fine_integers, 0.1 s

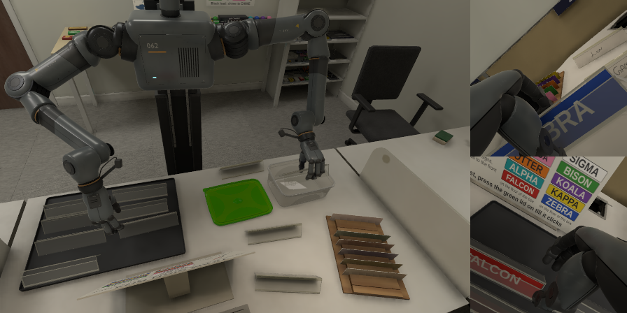R 501 -228 86, -22 17 -96, 97 8 -21, 42, tips 17 18 124, 26 76 125, 6 76 124, -13 40 67. L 444 462 118, 33 4 -94, -94 -7 -33, 46, tips 16 10 122, 24 -53 122, 6 -52 120, -13 -51 116. Base. Camera 1024 0 814, -71 20 -68, 21 98 7
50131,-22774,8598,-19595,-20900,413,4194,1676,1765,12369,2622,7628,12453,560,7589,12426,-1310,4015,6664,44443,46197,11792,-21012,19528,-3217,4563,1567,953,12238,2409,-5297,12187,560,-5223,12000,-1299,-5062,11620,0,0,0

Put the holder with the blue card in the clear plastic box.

50137,-22810,8653,-19579,-20893,410,4208,1682,1740,12369,2604,7640,12451,560,7578,12415,-1312,4011,6637,45249,46336,11028,-20628,19350,-3699,3062,1514,-140,12462,2414,-4853,12000,560,-4937,11827,-1315,-4776,11467,-2,1,-1
